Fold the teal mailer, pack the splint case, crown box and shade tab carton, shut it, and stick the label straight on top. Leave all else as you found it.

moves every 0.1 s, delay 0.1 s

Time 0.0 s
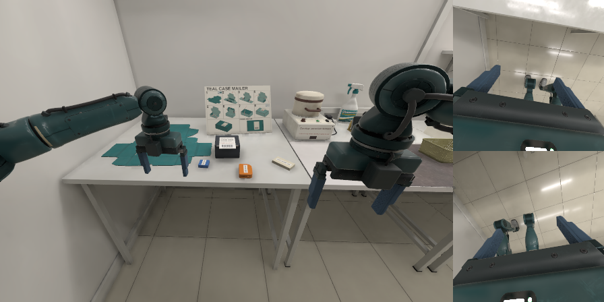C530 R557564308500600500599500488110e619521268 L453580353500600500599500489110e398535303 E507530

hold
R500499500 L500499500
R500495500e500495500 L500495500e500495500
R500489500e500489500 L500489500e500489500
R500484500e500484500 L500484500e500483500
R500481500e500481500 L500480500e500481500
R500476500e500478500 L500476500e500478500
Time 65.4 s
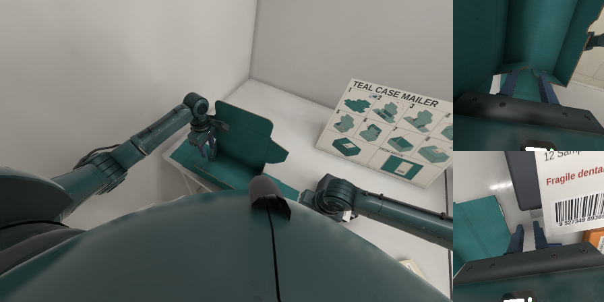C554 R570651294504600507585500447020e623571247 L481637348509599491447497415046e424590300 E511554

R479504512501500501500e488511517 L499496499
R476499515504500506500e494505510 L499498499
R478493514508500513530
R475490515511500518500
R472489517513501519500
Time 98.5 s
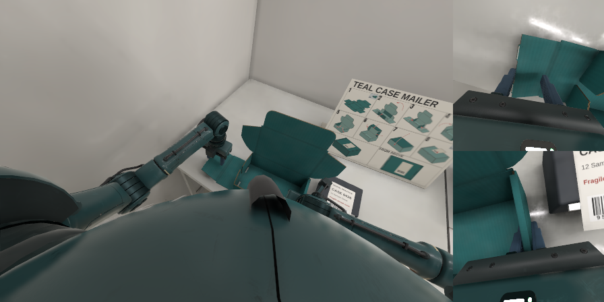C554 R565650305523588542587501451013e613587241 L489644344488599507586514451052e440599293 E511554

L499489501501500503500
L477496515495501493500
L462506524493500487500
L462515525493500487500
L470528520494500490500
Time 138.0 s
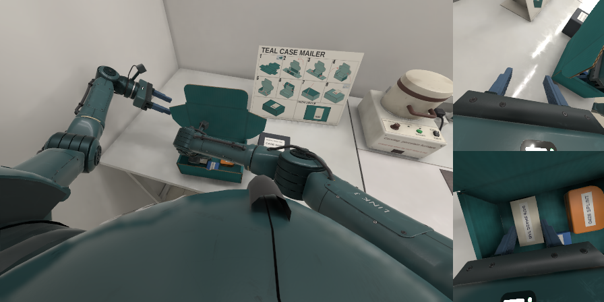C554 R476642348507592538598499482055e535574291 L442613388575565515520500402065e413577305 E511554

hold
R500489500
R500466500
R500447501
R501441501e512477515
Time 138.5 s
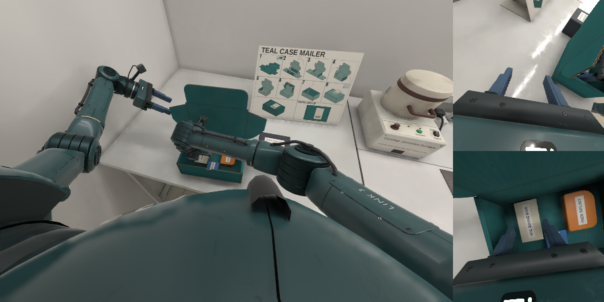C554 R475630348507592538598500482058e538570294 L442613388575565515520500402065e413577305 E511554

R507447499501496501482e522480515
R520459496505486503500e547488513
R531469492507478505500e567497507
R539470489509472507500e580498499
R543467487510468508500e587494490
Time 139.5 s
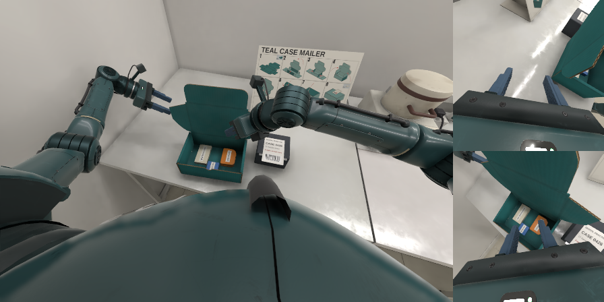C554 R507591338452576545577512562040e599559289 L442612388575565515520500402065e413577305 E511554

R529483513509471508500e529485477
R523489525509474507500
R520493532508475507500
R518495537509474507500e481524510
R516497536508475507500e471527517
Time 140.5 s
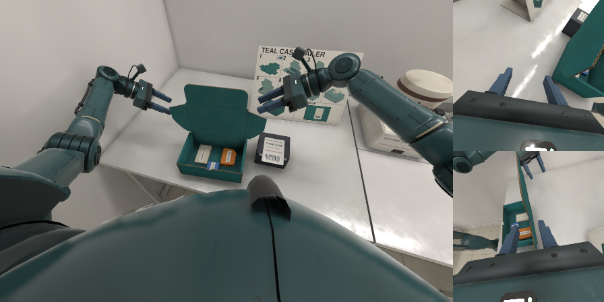C554 R525583356419557514518501598040e604562283 L442612388575565515520500402065e413577306 E511554

R468522506 L539502489500509491500
R460528506 L532502491499507493500
R463525506500500499460 L512500496
R477516503
R491506501
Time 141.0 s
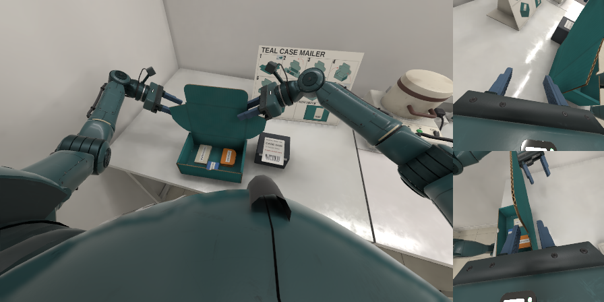C554 R508594358419558513517502598026e593567289 L453613385581558508512498401065e417580306 E511554

R500501500500501500500
hold
hold
hold
hold
L500500498
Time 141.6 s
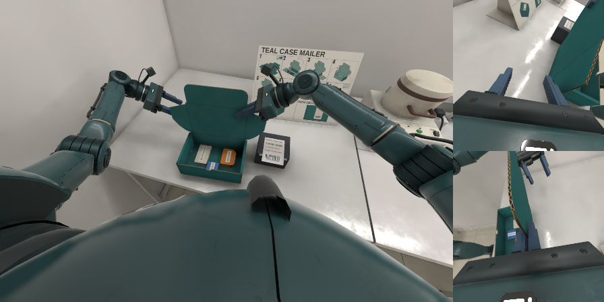C554 R508594358420558514518502598003e593567288 L453613385581558508512498401065e417580306 E511554

L500500486500502500500
L500500473500504500500
L501500466500506499500
L503499465500507499500
L510498466500510500500
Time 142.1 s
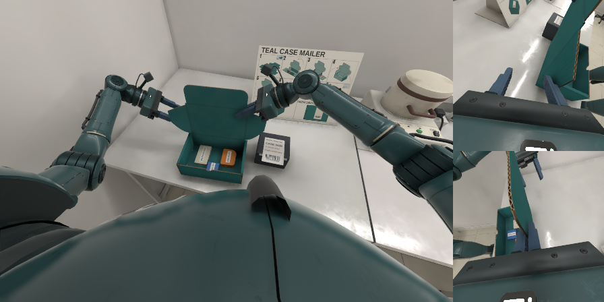C554 R508595358419558512516502599002e593567289 L453613372582558503504498400064e413587296 E511554

L518496468500513500500
L527495474500514499500
L531494481500512499460
L532495488499508499460
L530497495499505500460
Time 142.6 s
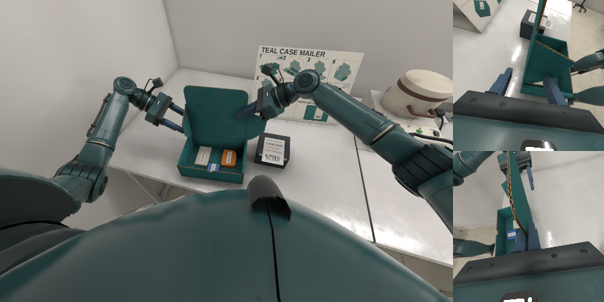C554 R509594358419558513517502599003e593567289 L464611361581558488485499401059e414591294 E511554

L526499501500503500460
L519499506500501500460
L513500506500500499463
L507500504
hold
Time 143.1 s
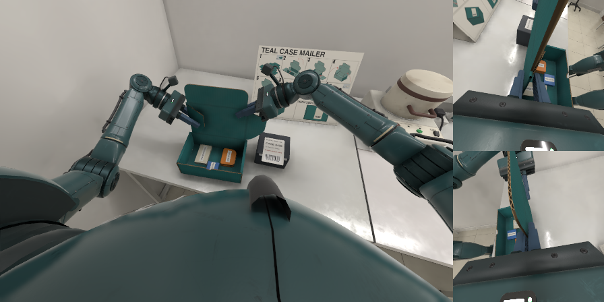C554 R508594358420558514518501598002e593567288 L475610362581557484482499402011e420590297 E511554

L501500499
hold
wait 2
R500500501500501500519
hold
hold
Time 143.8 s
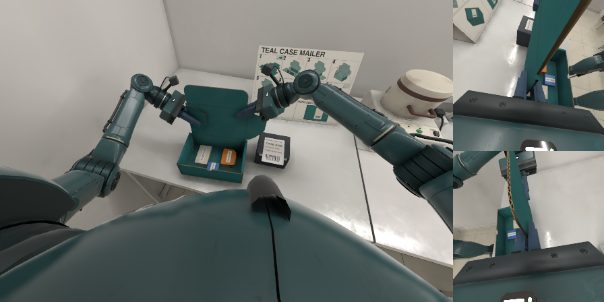C554 R508594358419558514518501598008e593567288 L475610362580557484482498402008e421591297 E511554

hold
R500500500
hold
R510493498500500500540
R529480496500500500540e521488492
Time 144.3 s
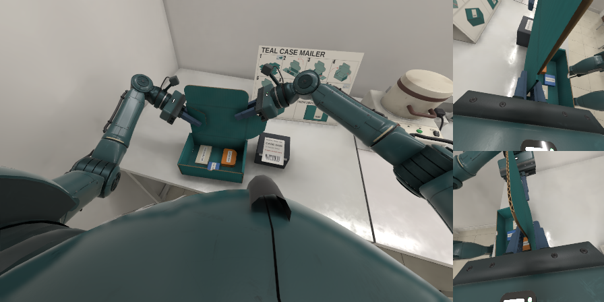C554 R509594358420558514518501598022e593567288 L475610362581557484482499402008e421591297 E511554

R543473500500502500538
R547477510500506500500
R544490524500511500500
R540504536499515500500
R529522533499515500500
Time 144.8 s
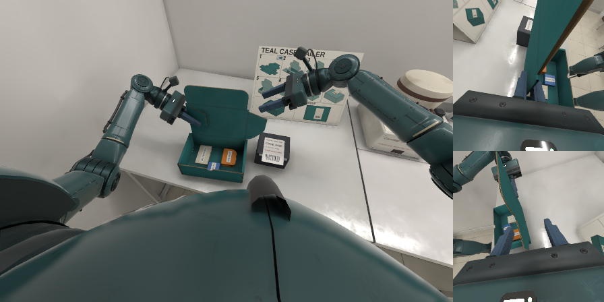C554 R530585364422558523529501596065e603562284 L475610362581557484482499402008e421591297 E511554

R513541519500511500500e496513497
R502555507501508500500
R498559502500506499500
R496546493
R491523480500500500500
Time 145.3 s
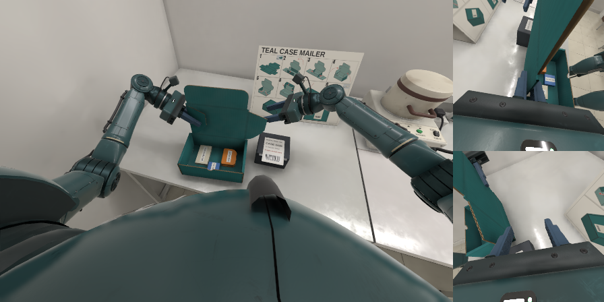C554 R535610371427558535545502589065e600572281 L475610361581557484482498402008e421591297 E511554

R488505471501496500500
R486499468500494500500
R481498469500491500500e508500493
R474497473500488501500e500499500
R468495481500487501500
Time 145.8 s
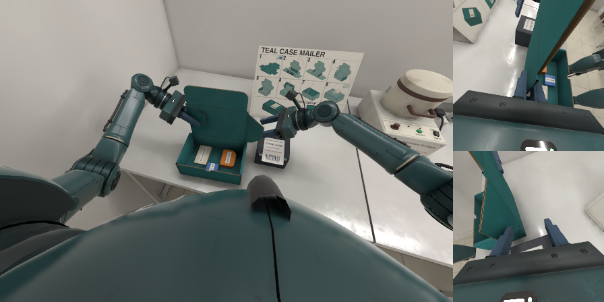C554 R526611356423558527534501594064e604573276 L475610361580557482479498402009e421590298 E511554

R464494489499488501500
R463494496499490500460
R466495503500492500460
R472497509500495501460
R480499512500498501460
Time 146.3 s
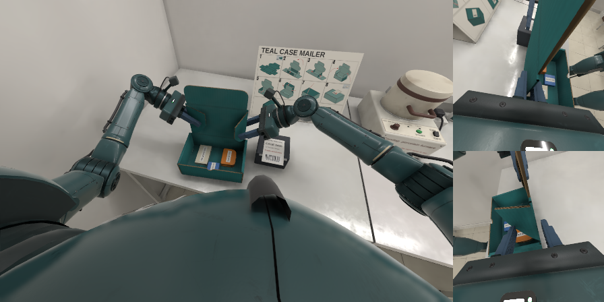C554 R510609355420558514518502598041e594574284 L475610362581557485482499402008e420591297 E511554

R487499511500500500460
R493499508500501500467
R496500504
hold
L501500501499500500540
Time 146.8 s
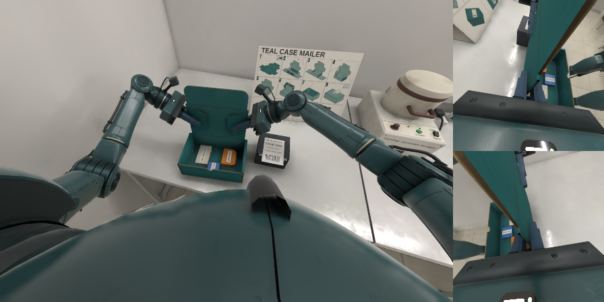C554 R506609358419558513517502599009e589574287 L475610362580557484481499402008e420591297 E511554

R499500501 L501500501500499500540
L500500501500499500540
L497500499500499500540
R500500499500500500500 L491500497500500500535
L485500495
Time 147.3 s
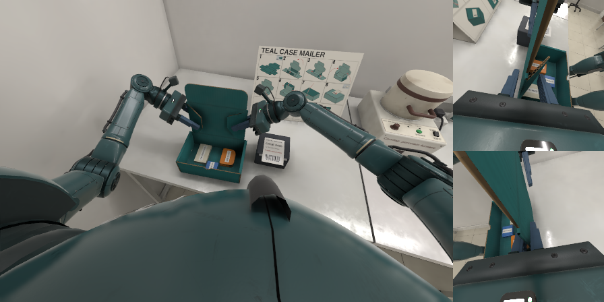C554 R506609358419558514518502598008e589574287 L474610361581557484482498402043e420591297 E511554

R500500500 L478499496
L472496499
L466486504500500502495
L462469511501500506500e473473512
L471457521506500511500e471461520
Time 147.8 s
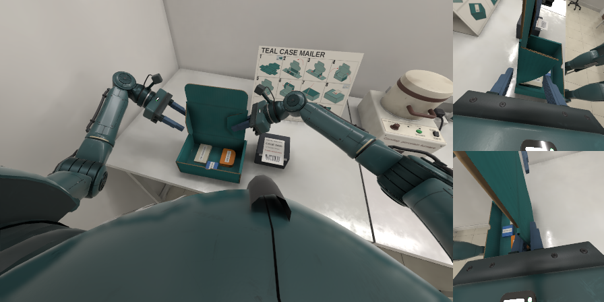C554 R506609358419558514518502598008e589574287 L461606361579559484482498402060e414589296 E511554

L488454532512498516500e485460525
L506456540517497518500
L515456543520497519500
L526463534518498518500
L541475516513498514500
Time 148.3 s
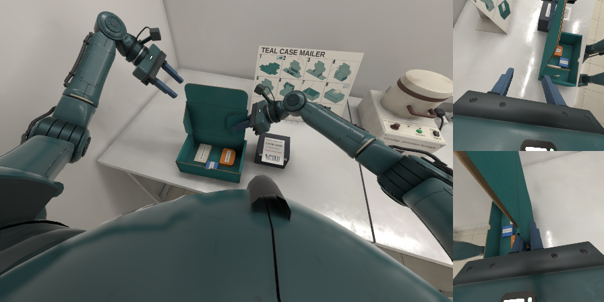C554 R506609358419558514518502598008e589574287 L461581381556583507483520404060e412567311 E511554

L554487500509497511500
L560493492506497509500
L562496488505498508500
L562497487504498507500
L548497490503498505500
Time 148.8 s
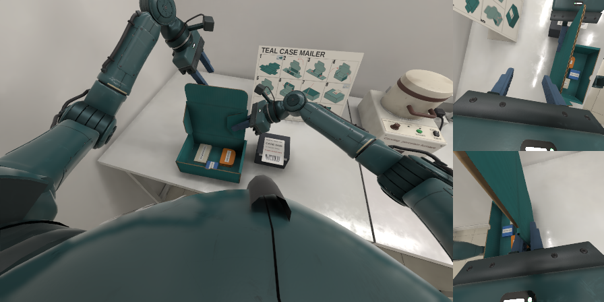C554 R506609358419558514518502598008e589574287 L491577378541589519482528406060e427566317 E511554

L524498495
hold
L499500500
hold
L498500492501500501500
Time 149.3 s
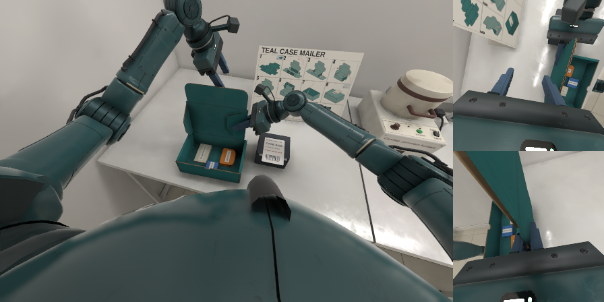C554 R506609358419558514518502598008e589574287 L497577376539590521483529406060e431565318 E511554

R500500499501500500500 L495499478502499503500
R500500498503500499500 L493501466501499504500
R500500497506500499500 L493506459499499505500e481507492
R500501497508501499500 L492516456495499506500e475500493
R499501496510502499500 L491528453490499507500e472494494
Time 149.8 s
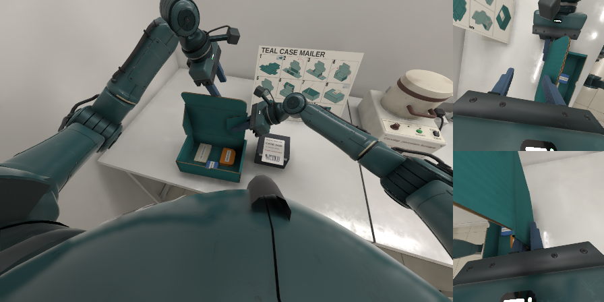C554 R505609356420558518516492598009e591574285 L494579360532592522483528406058e423568315 E511554

R500501496513502498500 L493539457486499507500e479497494
R499500495514502498500 L495546467484499507500
R500500495515502499500e514501489 L496544476486500506488
R499500494516502499500 L496536480490500504500
R499499495514501499540 L497525486495500502500
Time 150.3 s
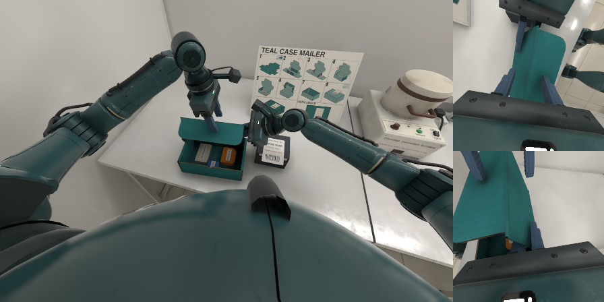C554 R505611353423555532516468593011e597576281 L491596345522597502482507402048e417570312 E511554

R499499497507500500540
R500498499501501501540 L500507498
R503500499499501501540
R507502495500500500537
R512504491
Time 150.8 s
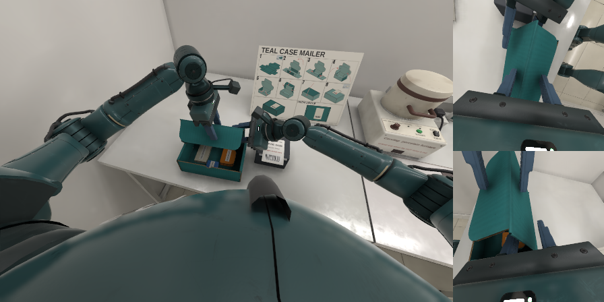C554 R505611351424553538517459590041e600576278 L491600342521598500482504402047e416572310 E511554

R519503488
R526500488
R531495486496501497540
R533489482491502492540
R525494481482503485537
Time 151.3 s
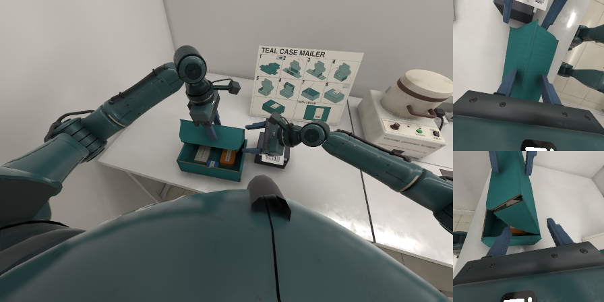C554 R519609343427559536516463592082e611572270 L491600342521598500482504402047e416572310 E511554

R511508483472505476500
R498523488470506473500
R489536493475506476500e462491542
R486539496483504483500
R487533499492502492500
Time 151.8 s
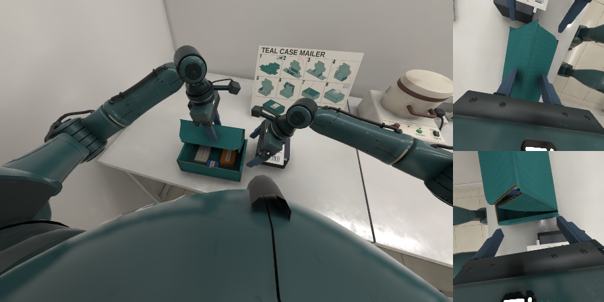C554 R520619338456589510517497598110e603565283 L491600342521598500482504402047e416572310 E511554

R491521500
R497510500
hold
R499507499
hold
L500504501502500499500
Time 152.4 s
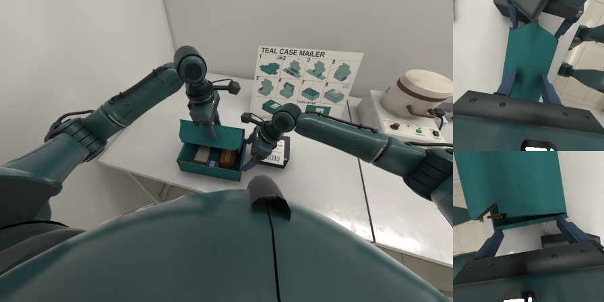C554 R517625338460591509519499598109e596567287 L490600342521598500482504402047e416572311 E511554

L500508499506501498500
L499512497509502498500
L498513496510502498500
L498513496511501498500
L498514496512500498500
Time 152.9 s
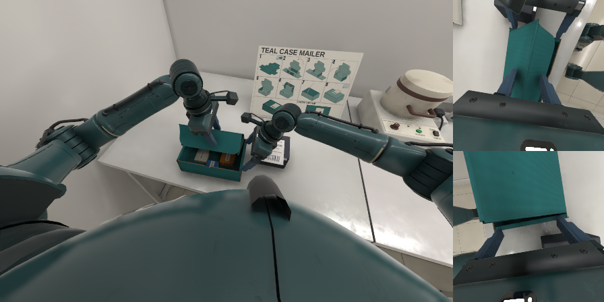C554 R517625338460591509519499598109e596567287 L490604339524596514480519404047e410575306 E511554

L498515496512500498500
L498514496512500497500
L498514496512500497500
L498514497511500498500
L498514498511500498500
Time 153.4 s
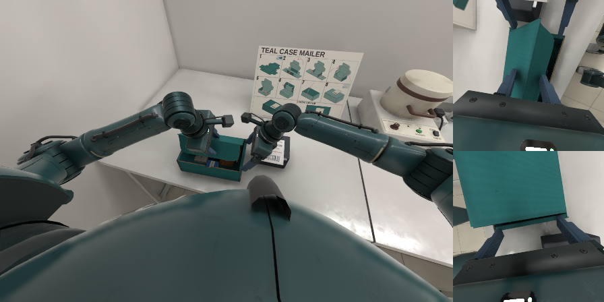C554 R517625338460591509519499598109e596567287 L489610336528590534481539410047e403579298 E511554

L498514499511500498500
L498513499511500498500
L499513499511500498500
L499513499512500498500
L499514499512500497500
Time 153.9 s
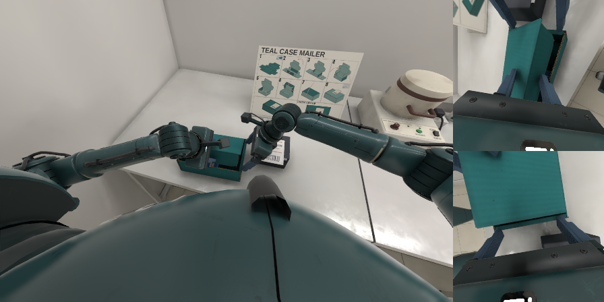C554 R517625338460591509519498598110e596567287 L489616333532580551483557420047e398582290 E511554

R499507499498499499500 L499511500509500498500
L499506501505500499500
hold
hold
L499503500494500502508
